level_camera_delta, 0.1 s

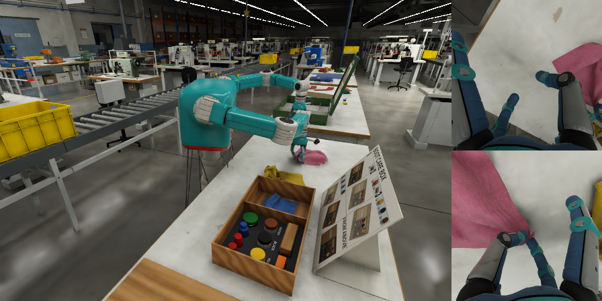R 378 565 1108, -1 100 0, -99 -1 -12, 0, tips 0 -6 124, 75 0 122, 0 7 124, -76 0 122. L 447 466 1394, 1 100 0, 90 -1 -44, 40, tips 0 27 124, 96 0 109, 0 -27 123, -96 0 109. Base. Camera 616, 0 43 90, 100 1 0

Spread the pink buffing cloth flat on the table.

R500500500500500500499t500514492i500500500m500481488r500500500 L501503497500501500503t500502500i501500500m500498500r500500500
